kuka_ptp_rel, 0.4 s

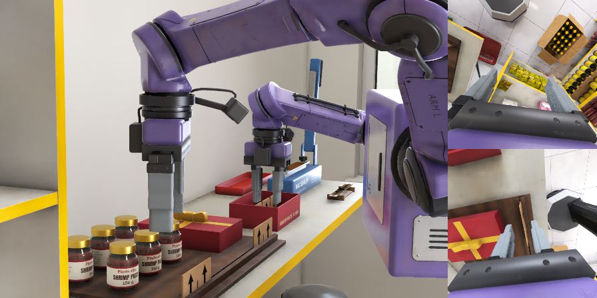R joints 119 116 72 133 -44 -133 -4, 303 -441 956, 0 0 -100, -95 32 0, 35. L joints 164 46 29 115 -21 -94 67, 426 252 1076, 0 0 -100, 0 100 0, 94. Torso joints 721. Base. Camera 294 1179 1290, 6 -99 -14, -100 -7 1

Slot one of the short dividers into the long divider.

R: PTP_REL {A1 1.02, A2 1.65, A3 -4.37, A4 0.24, A5 -5.46, A6 3.26, A7 -3.19}
L: PTP_REL {A1 -0.04, A2 -0.07, A3 0.05, A4 -0.03, A5 0.03, A6 0.01, A7 0.02}
